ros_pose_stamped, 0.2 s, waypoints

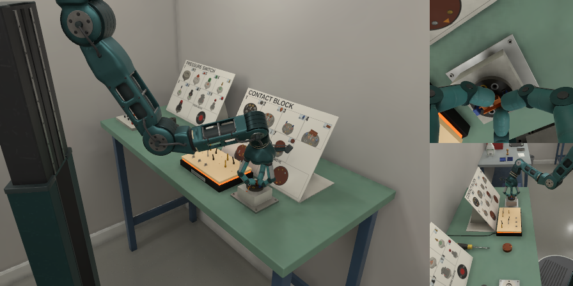R 525 -11 67, 0 0 -100, -48 -88 0, 12, tips 0 -17 137, 8 4 135, -15 9 136. Base. Camera 288 -900 650, 10 90 -43, 99 -11 -1
pose: {position: {x: 0.5253, y: -0.0108, z: 0.0669}, orientation: {x: -0.968, y: 0.250, z: 0.000, w: 0.001}}
gripper: {position: 0.0124}
thumb: {thumb_x: 0.0000, thumb_y: -0.0174, thumb_z: 0.1367}
index: {index_x: 0.0078, index_y: 0.0045, index_z: 0.1353}
middle: {middle_x: -0.0149, middle_y: 0.0086, middle_z: 0.1365}
base: {forward: 0.0000, left: 0.0000, turn_left: 0.000}

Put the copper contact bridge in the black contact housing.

pose: {position: {x: 0.5253, y: -0.0109, z: 0.0748}, orientation: {x: -0.970, y: 0.243, z: 0.001, w: 0.001}}
gripper: {position: 0.0138}
thumb: {thumb_x: 0.0000, thumb_y: -0.0175, thumb_z: 0.1360}
index: {index_x: 0.0089, index_y: 0.0054, index_z: 0.1364}
middle: {middle_x: -0.0144, middle_y: 0.0089, middle_z: 0.1365}
